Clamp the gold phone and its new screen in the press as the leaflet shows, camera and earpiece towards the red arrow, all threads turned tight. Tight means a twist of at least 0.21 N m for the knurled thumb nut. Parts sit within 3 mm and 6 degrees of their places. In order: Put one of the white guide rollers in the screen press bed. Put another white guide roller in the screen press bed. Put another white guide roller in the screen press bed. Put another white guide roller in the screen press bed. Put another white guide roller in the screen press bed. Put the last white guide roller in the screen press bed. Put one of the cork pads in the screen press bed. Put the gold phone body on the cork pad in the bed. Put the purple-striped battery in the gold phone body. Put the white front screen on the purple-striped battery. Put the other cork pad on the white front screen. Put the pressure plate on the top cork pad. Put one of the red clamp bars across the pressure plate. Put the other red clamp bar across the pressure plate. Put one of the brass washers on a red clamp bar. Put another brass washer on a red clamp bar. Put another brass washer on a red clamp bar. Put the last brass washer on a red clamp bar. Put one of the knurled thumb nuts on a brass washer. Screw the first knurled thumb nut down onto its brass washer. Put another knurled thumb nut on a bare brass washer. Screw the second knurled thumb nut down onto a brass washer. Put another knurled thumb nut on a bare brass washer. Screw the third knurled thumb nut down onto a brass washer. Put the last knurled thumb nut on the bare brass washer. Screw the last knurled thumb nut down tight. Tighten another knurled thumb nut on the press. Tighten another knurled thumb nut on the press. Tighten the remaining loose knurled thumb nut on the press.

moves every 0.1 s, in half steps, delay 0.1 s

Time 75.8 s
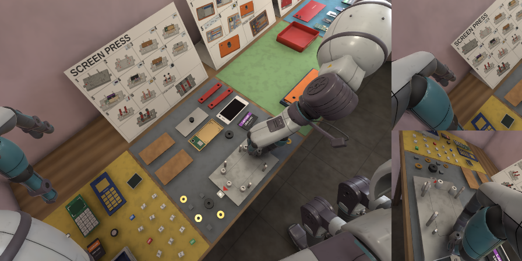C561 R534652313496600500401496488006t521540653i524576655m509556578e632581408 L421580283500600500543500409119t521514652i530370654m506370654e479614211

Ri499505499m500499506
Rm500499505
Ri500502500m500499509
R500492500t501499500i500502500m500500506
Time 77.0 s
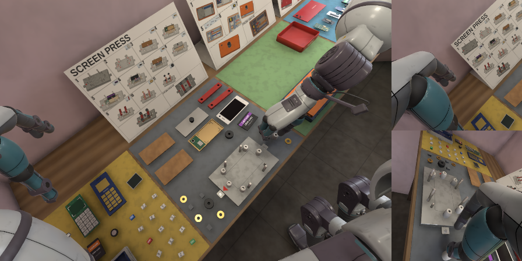C561 R549648327499600500405499468014t522534653i523583655m509554593e655574415 L421580284500600500542500409119t521514652i530370654m506370654e479614211

R515506513e523500506
R504504504500498498500e506498502
hold
hold
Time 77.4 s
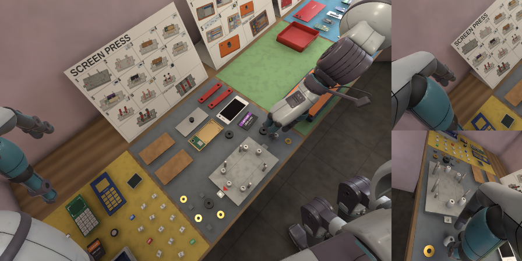C561 R551648329500600500406500466014t522534653i523583655m509554593e658575416 L421580283500600500543500409119t521514652i530370654m506370654e479614211

R500516500
R498530502500500498500
R498538502
R500532500
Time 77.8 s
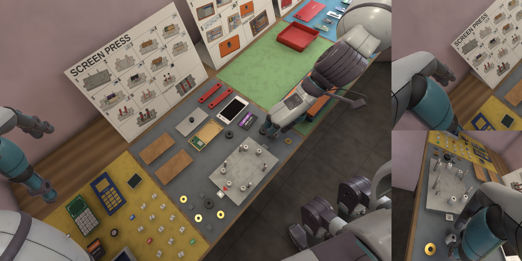C561 R551652329501600500406501466014t522534653i523583655m509554593e657576416 L421580283500600500543500409119t521514652i530370654m506370654e479613211

R502518498
R500506500
hold
R500500500i500499500
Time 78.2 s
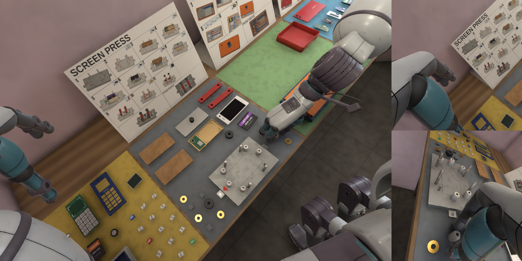C561 R551656329501600500406501466014t522534653i523583655m509554593e657580417 L421580283500600500543500409119t521514652i530370654m506370654e479613211

Rt499504500i500496500
Rt500507500i501492500
Rt500509500i501491500
Rt500502499i500497499m500500499
Rt501505498i501495498m500500496
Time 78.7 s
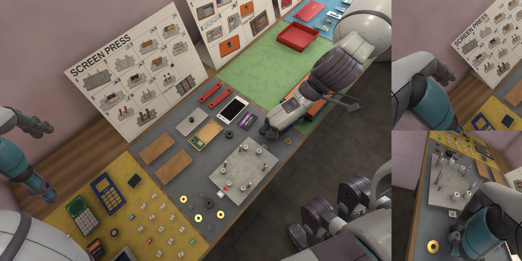C561 R551656329501600500406501466005t522540653i524576655m509554593e657580417 L421580283500600500543500409119t521514652i530370654m506370654e479613211

Rt501508498i501493498
Rm500500496
Rm500500496
Ri501492498m500500496
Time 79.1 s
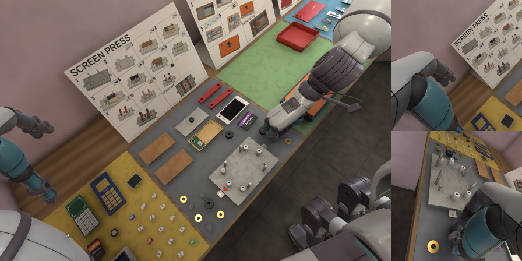C561 R551656329501600500406501466003t522542653i524575655m509554589e657580417 L421580283500600500543500409119t521514652i530370654m506370654e479613211

Rt501508498m500500496
R500498500m500500496
R500482500e502478498
R498466498i501492498m500500496
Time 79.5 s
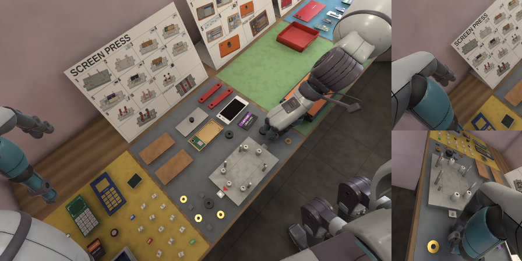C561 R551656329501600500406501466003t521542653i524575655m509555584e657580417 L421580283500600500543500409119t521514652i530370654m506370654e479613211

R491462483
R481466461500502500500
R467472434m500501498
R455478415e405482465
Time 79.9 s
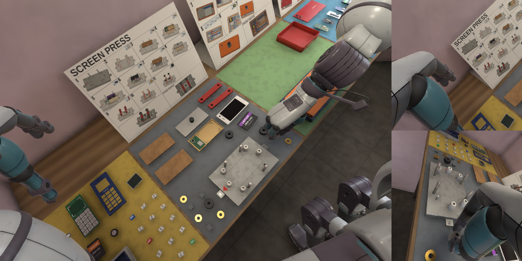C561 R549649325501600500406500467003t521542653i524575655m509555580e653574415 L421580283500600500543500409119t521514652i530370654m506370654e479613211

R455486409e400484460
R459492419500502502500
R473504442
R485516469
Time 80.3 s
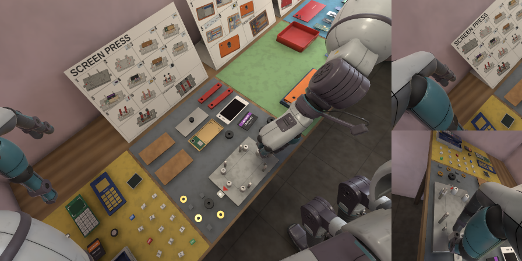C561 R540645308501600500405501467004t521542653i524575655m509556579e634572407 L421580283500600500543500409119t521514652i530370654m506370654e479613211

R495514490
R498506498
hold
hold
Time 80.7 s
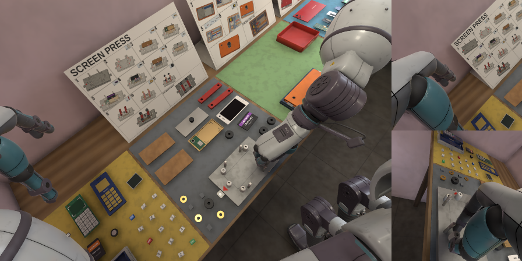C561 R538648304500600500405500468004t521542653i524575655m509556579e629574405 L421580284500600500542500409119t521514652i530370654m506370654e479614211

hold
R500502500498500504500
R500504502496500506500
R500508502
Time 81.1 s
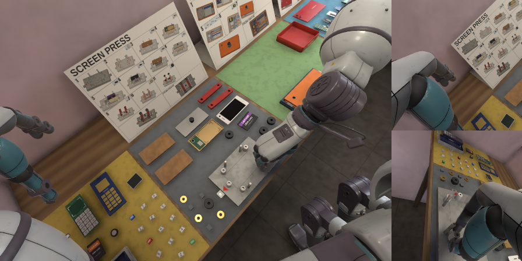C561 R538648303499600500405499468004t521542653i524575655m509556579e629575406 L421580283500600500543500409119t521514652i530370654m506370654e479614211

R500510500498500502500
R500512498
R500512500
R500512500
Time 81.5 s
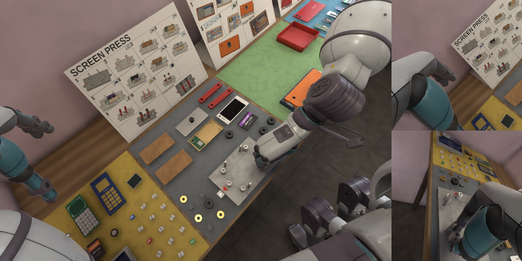C561 R538650303497600498405496468003t521542653i524575655m509556579e630578407 L421580283500600500543500409119t521514652i530370654m506370654e479614211

R500512500
R500510500
Re500496500
hold
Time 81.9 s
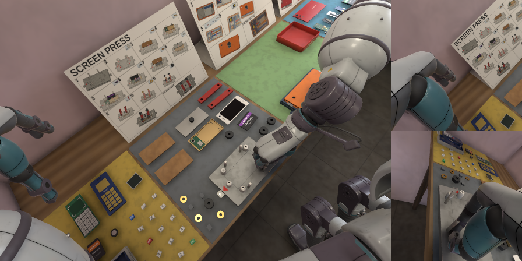C561 R538652303497600498405496468003t521542653i524575655m509556579e630580407 L421580283500600500543500409119t521514652i530370654m506370654e479614211

hold
hold
Rt501504499i501496499
Rt500499500i500501500
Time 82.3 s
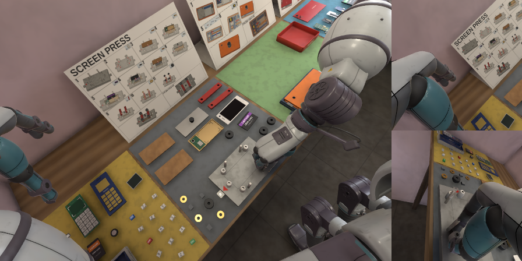C561 R538652303497600498405496468003t521542653i524575655m509556579e630579407 L421580283500600500543500409119t521514652i530370654m506370654e479614211

hold
Rt500499500
Rt500499500i499501500
Rt500498500
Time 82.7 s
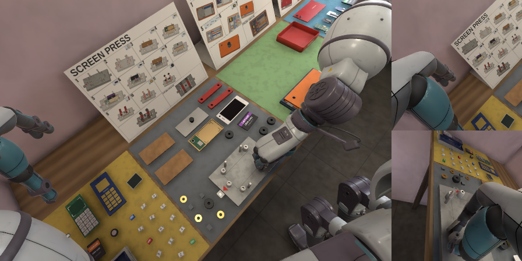C561 R538652303497600498405496468006t521540653i524577655m509556579e630579407 L421580283500600500543500409119t521514652i530370654m506370654e479614211

Rt500496500i499504500
Rm500500502
Rm500499506
Rm500499505
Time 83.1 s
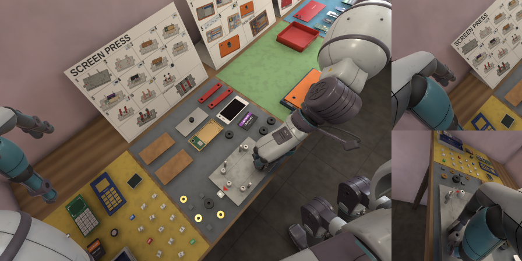C561 R538652303497600498405496468012t521536653i523580655m509555581e630579407 L421580283500600500543500409119t521514652i530370654m506370654e479614211

R500484500i500501500m500499508
R500456500m500500505
R500438500t501499501m500501505
R500434500m500500503e507450493
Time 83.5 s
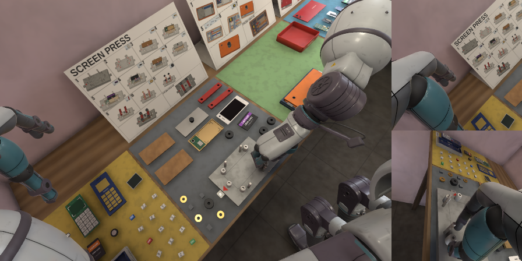C561 R538646304497600498405496468012t521536653i523581655m509554588e630577406 L421580284500600500543500409119t521514652i530370654m506370654e479614211

R500454500m500500503
R500478500m500500502
Rm500500502
hold
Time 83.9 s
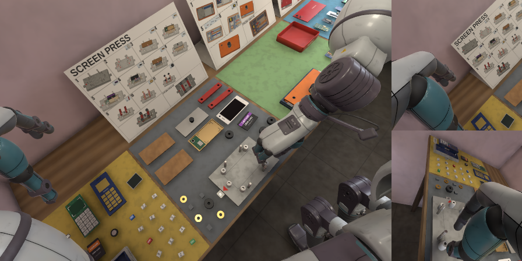C561 R538639303497600498405496468013t521535654i523581655m509555591e632569406 L421580283500600500543500409119t521514652i530370654m506370654e479613211

hold
Rt500498500i500503501
Rt500487502i499516502
Rt499470502i498532501
Rt500459499i499536498
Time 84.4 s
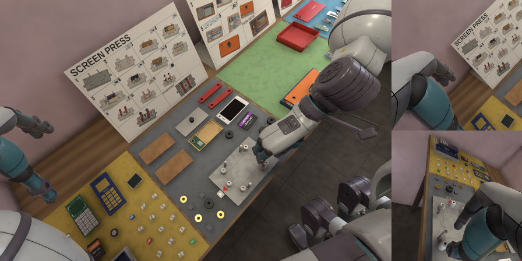C561 R538639303497600498405496468019t521531654i523587656m509554592e632569406 L421580283500600500543500409119t521514652i530370654m506370654e479613211

Rt501466496i500531495
Rt500480496
Rt500492498
Rt500497499
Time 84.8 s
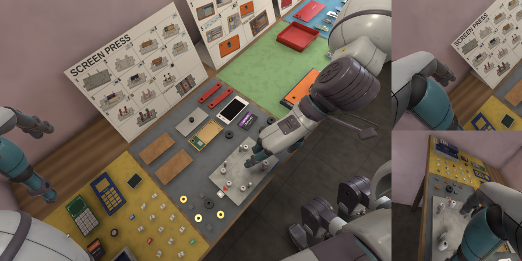C561 R538639303497600498405496468082t522489653i522628653m509554592e632569406 L421580283500600500543500409119t521514652i530370654m506370654e479613211

hold
hold
hold
R478492500500518500500t500506501i500493502
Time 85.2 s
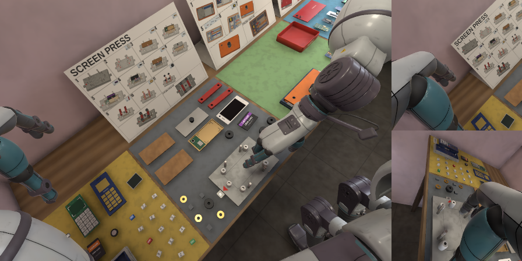C561 R538639303497600498405496468085t521487652i522630652m509554592e632570406 L421580283500600500543500409119t521514652i530370654m506370654e479613211

R454488500500536498500t500509501i500488502
R432494499502540498500t500511501i500486502e439486463
R418502501502534500500t500511500i500488500e437490461
R412508501502530500500t500511500i500489500e434498457
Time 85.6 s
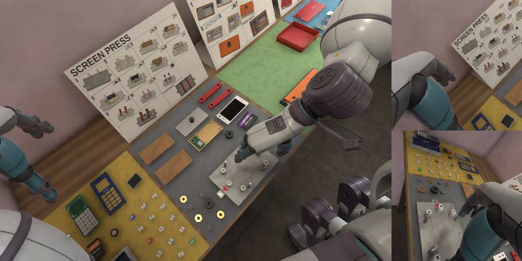C561 R528637303498600499401498489068t522497653i522616655m509554592e624568402 L421580283500600500543500409119t521514652i530370654m506370654e479613211

R412510501500532500500t500511500i500490499e434508455
R412512501500534500500t500510499i500490493e430540455
R410512501502536502500t500510494i501490488e432552457
R412512501502538502500t501511487i500495492e432536447
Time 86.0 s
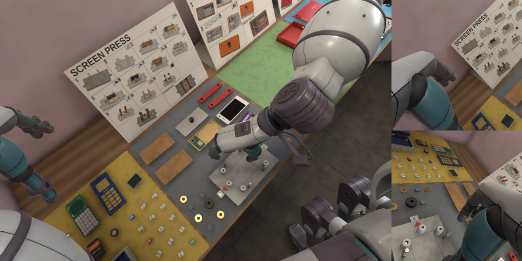C561 R507639304499600499401499516043t522513651i522599647m509554592e607574390 L421580283499600500543500410119t521514652i530370654m506370654e479613211

R412512501502538500500t500504493i501497493e433514439
R410510501502538500500i501498496e437502435
R414514501502536500500t501501496e441504435
R424512500502530502500t501503497i500499501e447518440
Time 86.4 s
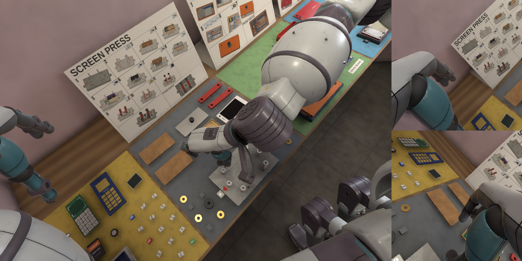C561 R491641304500600499408500539037t522518644i523595641m509554592e597576381 L421580283500600500543500409119t521514652i530370654m506370654e479613211

R444508500502520502500t501506497i500497501m500500497e463558463
R472504502502510502500t500501498i500501500m500500501e481556483
Rt500501500i500499499m499500500
Rt500502500i501497498m500500498
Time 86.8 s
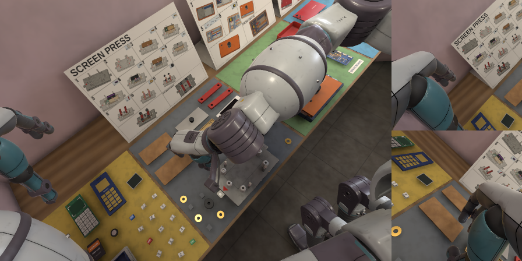C561 R481643305500600500413500550032t523522640i523594641m509554592e589584372 L421580283500600500543500409119t521514652i530370654m506370654e479614211

R502500498500500502500t500499499i500501499m500500501
R500500498
R498500502 L500502502
R500500506 L501500508 B500500502
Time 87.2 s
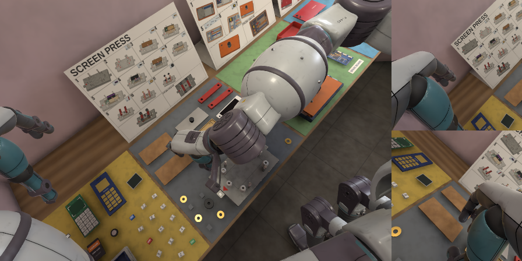C561 R481643304499600500413499550033t523521639i524595640m509554593e589585372 L421580283500600500543500409119t521514652i530370654m506370654e479613211

R503500512500502500500 L501500514500502500500 B500500504
R505500516500504500500 L504498522500504500500 B500500507
R508500521500504500500 L504500530500504500500 B500500509
R508500527500504500500 L505500538500504500500 B500500512
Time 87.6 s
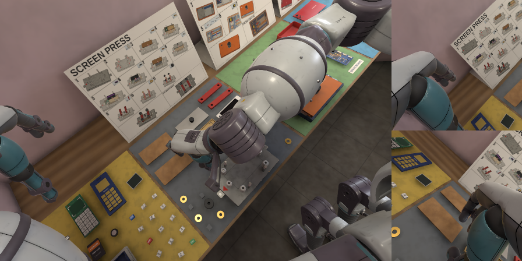C561 R481643304499600500413499550034t523521639i523595640m509554593e588585373 L421580284500600500542500409119t521514652i530370654m506370654e480611208

R511500535500506500500 L506500546502506500500 B500500514
R511500537500508500500 L506500552502506500500 B500500517
R513500541500508500500 L508500556500508500500 B500500518
R514500545500508500500e522496528 L509500561500508500500 B500500520
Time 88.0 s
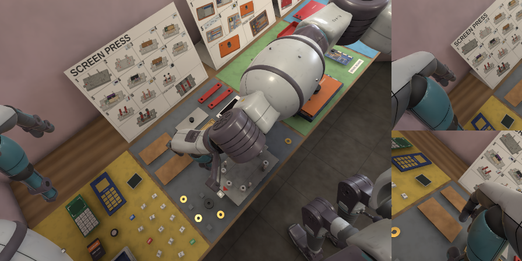C561 R481643305498600500414499550034t523521639i523595640m509554593e587585375 L421580284500600500543500410119t521514652i530370654m506370654e481607202

R516500551500508500500e522492528 L509500567502508500500 B500500521
R516500553502508498500e524494530 L512500571502508500500 B500500523
R518500553500510498500e524496530 L512500573502510502500 B500500523
R516500555500510500500 L512500575502510502500 B500500524
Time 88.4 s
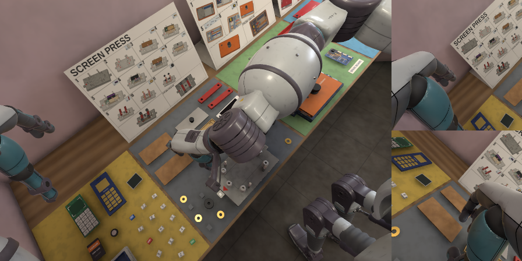C561 R481643305499600500413499550034t523521639i523595640m509554593e584585377 L421580284500600499543499410119t521514652i530370654m506370654e484596192

R517500557500510500500 L510500575502510500500 B500500524
R518500555500510500500 L510500575502510500500 B500500524
R518500555500510500500 L510500573502510500500 B500500524
R516500551500508500500e527494532 L512500573504508500500 B500500523
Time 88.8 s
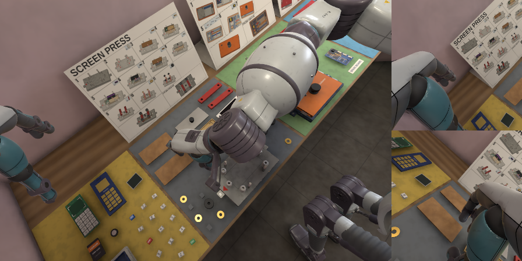C561 R481643305498600500414499550034t523521639i523595640m509554593e580585381 L421580283500600499542499409119t521514652i530370654m506370654e490576179

R516500549502508498500 L512500569504508500500 B500500522
R514500547502508498500 L509500565502508500500 B500500521
R513502543500508500500 L507500562502508500500 B500500520
R511500541500508500500 L506500556502508502500 B500500518
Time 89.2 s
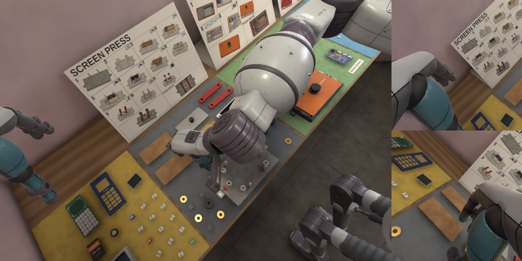C561 R481643304499600500413499550034t523521639i523595640m509554593e578584382 L421580283500600499543499410119t521514652i530370654m506370654e494566176

R511500537500506500500 L508500550502506502500 B500500515
R509500531500506500500 L507500542502504500500 B500500513
R508500525e511494513 L505500534500504500500 B500500511
R505500518500502498500 L502500526500504500500 B500500509
